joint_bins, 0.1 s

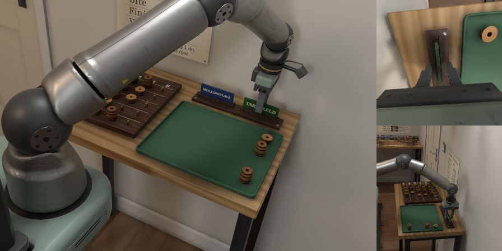R joints 34 56 18 68 -18 58 -104, 641 -262 909, 0 0 -100, -100 -1 0, 32. Torso joints 558. Base. Camera -352 -443 1526, 75 31 -59, 44 -89 9

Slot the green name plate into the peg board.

128 128 128 128 128 128 129 0 128 128 128 128
